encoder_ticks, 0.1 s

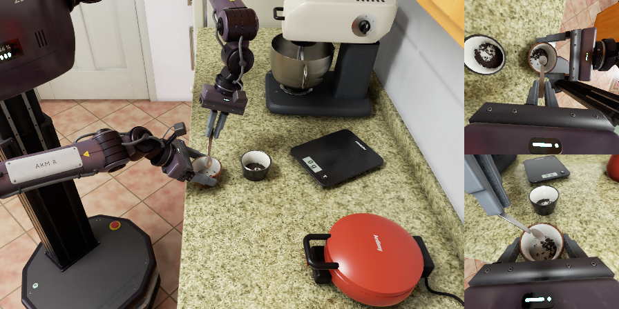R joints 51 10 -92 87 -12 -34 -115, 453 226 35, 43 66 -62, 84 -54 0, 83. L joints 92 71 -103 105 -70 17 -95, 425 282 111, -7 -36 -93, -63 -71 32, 11. Torso joints 829. Camera 962 -299 762, -46 57 -68, 77 64 2
2628,2163,998,3041,1912,1665,743,83,3094,2856,872,3242,1247,2244,965,11,829

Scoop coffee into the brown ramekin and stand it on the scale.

2627,2163,997,3039,1913,1666,742,70,3137,2827,852,3206,1205,2243,881,0,830
